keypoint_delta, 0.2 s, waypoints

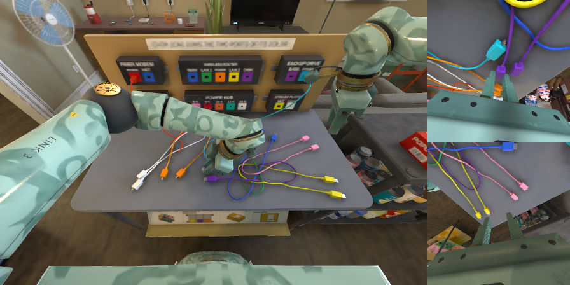R 341 300 306, 20 98 -8, 34 1 94, 34. L -22 450 251, -50 87 2, -5 0 -100, 16. Base. Head 0 51. Camera 479, 0 78 63, 100 0 0

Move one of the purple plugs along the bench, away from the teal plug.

R499501500 L473489489503501508498501476 B500500500 E500500
